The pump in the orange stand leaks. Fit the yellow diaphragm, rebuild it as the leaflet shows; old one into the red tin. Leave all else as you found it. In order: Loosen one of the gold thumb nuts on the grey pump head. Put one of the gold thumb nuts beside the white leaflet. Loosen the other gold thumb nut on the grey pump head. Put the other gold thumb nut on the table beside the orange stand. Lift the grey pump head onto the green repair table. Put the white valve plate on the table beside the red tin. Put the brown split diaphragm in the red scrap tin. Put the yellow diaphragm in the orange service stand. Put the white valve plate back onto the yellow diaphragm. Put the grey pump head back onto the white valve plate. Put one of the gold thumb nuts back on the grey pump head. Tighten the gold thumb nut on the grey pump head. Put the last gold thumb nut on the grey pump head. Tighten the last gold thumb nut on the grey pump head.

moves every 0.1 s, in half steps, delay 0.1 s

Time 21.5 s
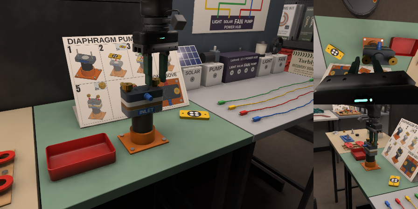C524 R499544386500600500421500438036e556452321

R501498498500606500500
R501500498500608500500
R503500499500608500500
R503498499500608500500
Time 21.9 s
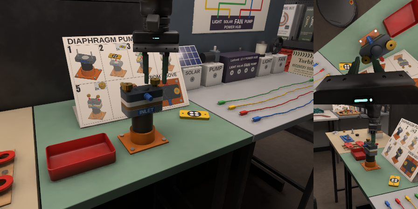C524 R499544386500600500400500507036e556452320

R501498498500610500500
R501498498500610500500
R501498498500608500500
R503498499500608500500
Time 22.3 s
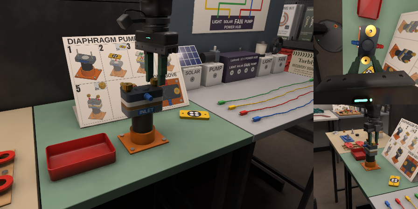C524 R499544385500600500439500579036e556452320

R503500499500610500500
R503500499500610500500
R501498498500608500500
R501498498500608500500
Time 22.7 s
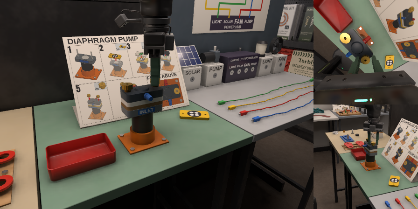C524 R499544386500600500517500598036e556452320

R501498498500610500500
R503500499500610500500
R503500499500608500500
R501498498500608500500
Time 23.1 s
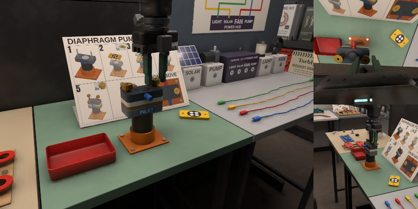C524 R499544386500600500585500553036e556452321

R501498498502608501500
R501498498502610501500
R503498499500610500500
R503498499500608500500
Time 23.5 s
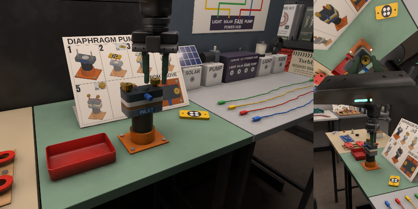C524 R499544385500600500596500473036e556452320

R503500499500608500500
R501500498502608501500
R501498498502610501500
R501498498500610500500
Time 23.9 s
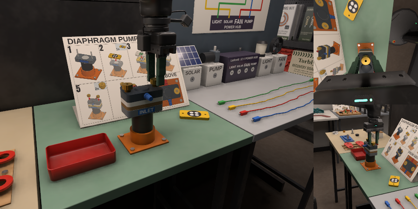C524 R499544386500600500545500411036e556452320

R503498499500608500500
R503500499500600500500
R501498498502564501500
hold
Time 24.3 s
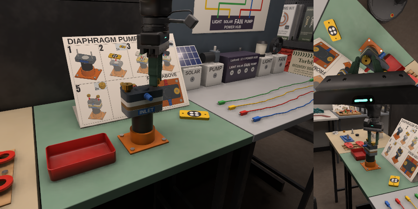C524 R499544386500600500467500406036e556452321

hold
R503500499500500500464
hold
hold
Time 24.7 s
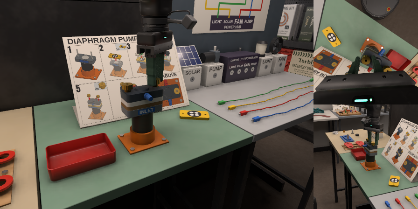C524 R499544386500600500457500410036e556452320

hold
hold
hold
R503498499500452500500
R503498499500406500500
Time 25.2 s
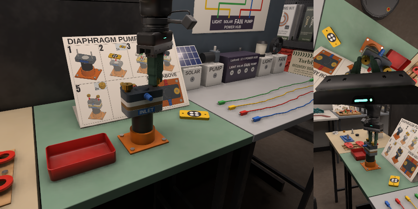C524 R499544385500600500462500408025e556452320

R503498499500392500500
R503498499500392500500
R503498499500392500500
R503498499500392500500
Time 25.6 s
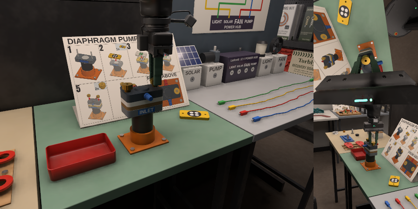C524 R499544385500600500541500409025e556452320

R503498499500390500500
R503498499500390500500
R503498499500392500500
R503498499500392500500
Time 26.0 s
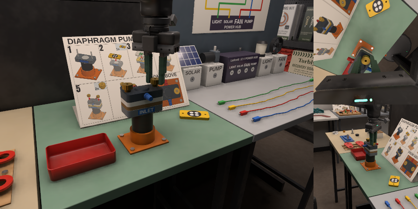C524 R499544386500600500595500470025e556452320

R504498498500390500500
R504498498500390500500
R504498498500390500500
R504498498501392498500
